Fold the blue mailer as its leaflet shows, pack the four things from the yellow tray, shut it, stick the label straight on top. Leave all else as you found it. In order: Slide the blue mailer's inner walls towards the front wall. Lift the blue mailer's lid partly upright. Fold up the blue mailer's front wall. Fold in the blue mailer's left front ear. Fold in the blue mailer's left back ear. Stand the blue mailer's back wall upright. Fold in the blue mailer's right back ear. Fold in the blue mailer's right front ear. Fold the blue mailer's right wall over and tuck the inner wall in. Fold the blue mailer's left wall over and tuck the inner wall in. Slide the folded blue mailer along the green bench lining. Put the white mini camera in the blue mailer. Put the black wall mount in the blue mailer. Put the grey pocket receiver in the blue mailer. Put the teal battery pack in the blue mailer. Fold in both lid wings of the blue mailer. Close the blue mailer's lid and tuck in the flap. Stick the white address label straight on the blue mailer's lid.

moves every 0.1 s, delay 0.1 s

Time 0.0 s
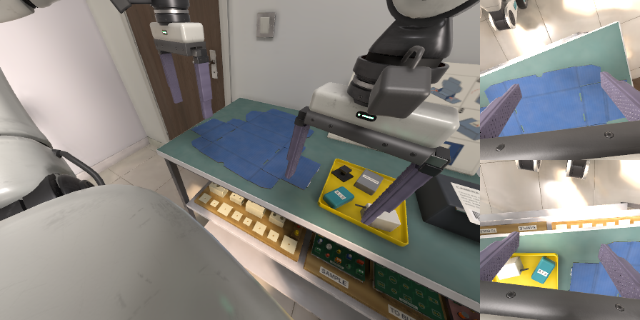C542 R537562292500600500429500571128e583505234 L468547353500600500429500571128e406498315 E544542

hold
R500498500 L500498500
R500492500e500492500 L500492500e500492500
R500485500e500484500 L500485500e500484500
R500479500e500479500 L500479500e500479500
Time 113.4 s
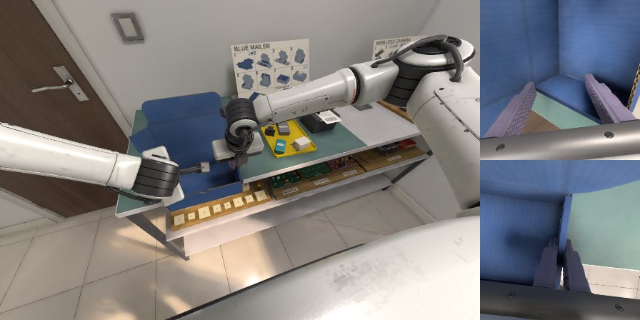C549 R495613335493597525596500527009e572527316 L443606326468575558531566431079e406510272 E483549

L493504498497500501500
R505500502500501499500 L493510497495499502500
L493514498494498503500
L493517498494497503500
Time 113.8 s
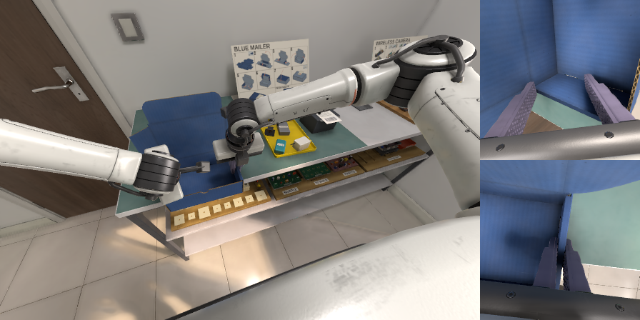C549 R496613336492597525596501527009e573527316 L443607327467578554529563428080e407510273 E483549

L493518498493498503500
L493523498492498502500e506508506
L493523498492498500500
L493523498
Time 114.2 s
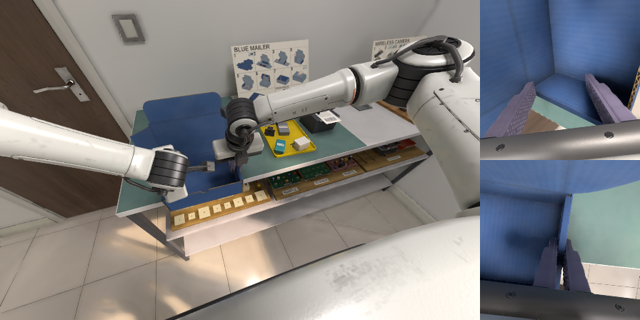C549 R495613336493597525596501526009e572527317 L443608327462577552528563427082e411510276 E483549

hold
hold
R503500503501500500531 L496515498496500494503
R502500503 L498507498500500490500
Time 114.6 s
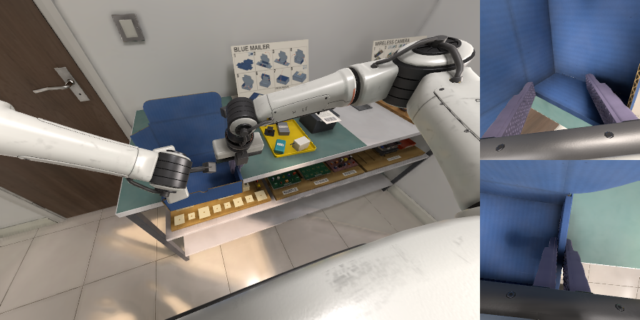C549 R495613336493597524596501526009e572527317 L443608327463576554528564429082e411510275 E483549

R500500502 L501500498502500489500
R497496500 L503493499504498489497
R497477499e500485498 L502491498503493488500
R500457499 L499495496501488487500
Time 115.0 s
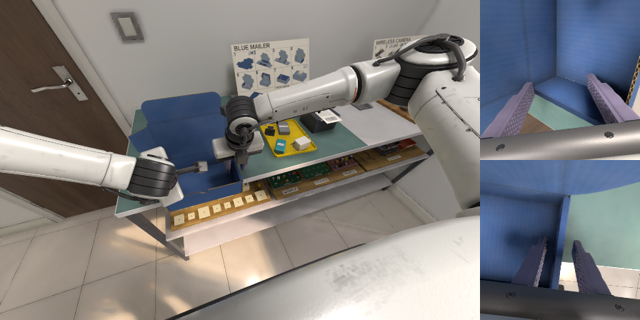C549 R495609335493597525596500526040e573524316 L443606326473578557541563434085e403510270 E483549

R507452500500498500500 L498498495499486487500
R514459501499496499505 L498499495499486488500
R518473501499490498500 L498499495499486488500
R520487501499484498500 L498499495499485488500
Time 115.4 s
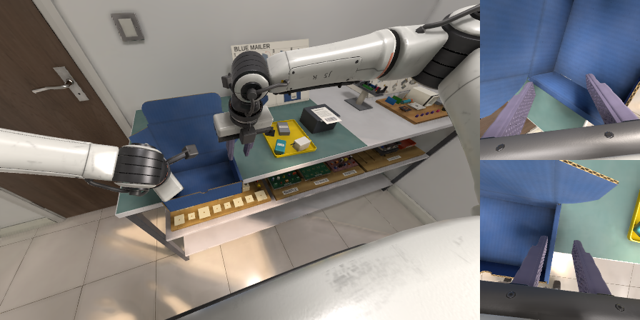C549 R500591336492597524594500534046e580517312 L442605324477583550565552444082e397512267 E483549

R523496501499482498500 L498500495500485489500e492502494
R525500501499482498500 L499500495500485490503
R527502501499482498500 L500500494499485490500
R528502501499481498500 L500501494498484490500
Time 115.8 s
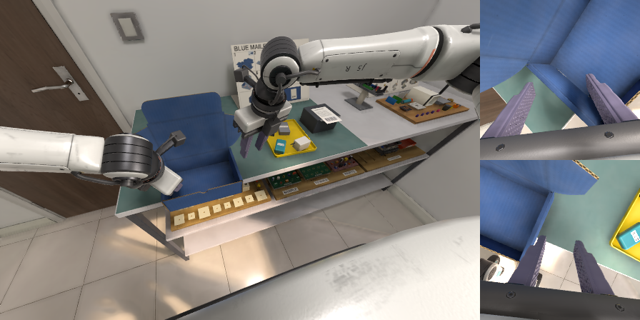C549 R511590336488597520581498559045e593519307 L442605321480587544584539462086e393513265 E483549

R529503502499481498500e526504486 L500502494498484491500
R529503502499481497500 L501503493498484491500
R528503501500481497500 L502502493498484491500
R528503501499482498500 L501502494498484491460
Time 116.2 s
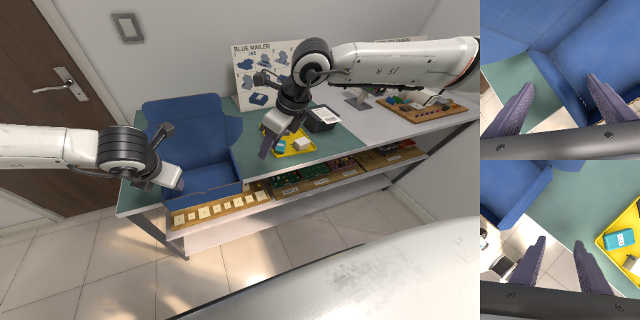C549 R524592336486598515560496580045e604522300 L442606318483592536595525483085e391516264 E483549

R529502501499482498500 L502502494498484491460
R529502502499481498500 L502502494498485491460
R529503502499481497500 L501502494498485491500e496502496
R529503501499481497500 L501502493498484491500
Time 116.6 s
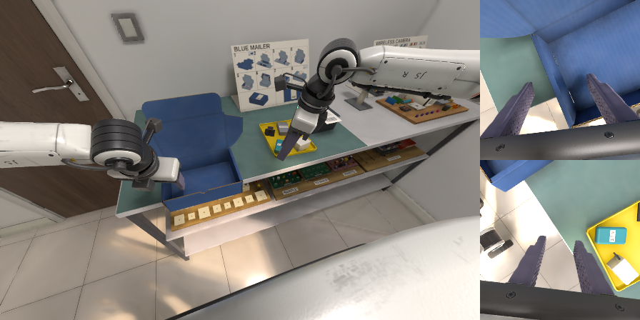C549 R537592336485598510536496593045e613526294 L443607316488595530599511506071e389518262 E483549

R529503501499481498500 L501502494499484491464
R528502501499482498500 L502502494499485492460
R528502501499482497500 L501502496499491495461
R528503502500481497500 L500501499499497498500
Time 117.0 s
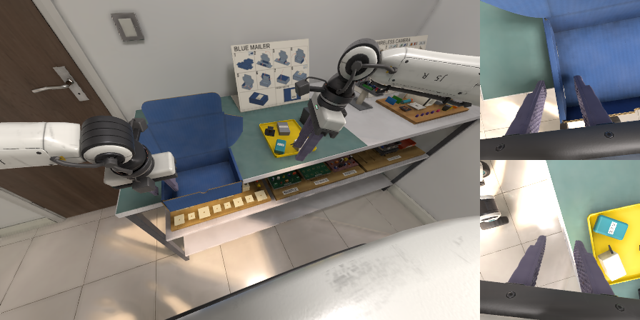C549 R550593336487599504508497600045e618528288 L443607313493596526596500526045e386520260 E483549

R529503502500481498500
R529502501499481498500 L500500501
R529502501499481498500 L498500508
R529503502499482497500 L495500515
